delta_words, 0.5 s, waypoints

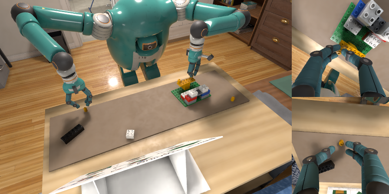R -331 594 576, 1 100 0, 89 -1 46, 26, tips 0 -22 145, 12 21 147, -12 21 147. L 211 564 737, 2 100 3, -54 4 -84, 4, tips 0 11 145, 12 -7 146, -12 -13 147. Base. Camera 1436, -3 70 71, 100 5 0

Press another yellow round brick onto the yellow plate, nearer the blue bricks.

R right 0 open 1t500501500i500500500m500501500 L right 1 down 7 near 1 tipaway 1 ccw 15 close 4t500491496i500505498m500511495 B500500500
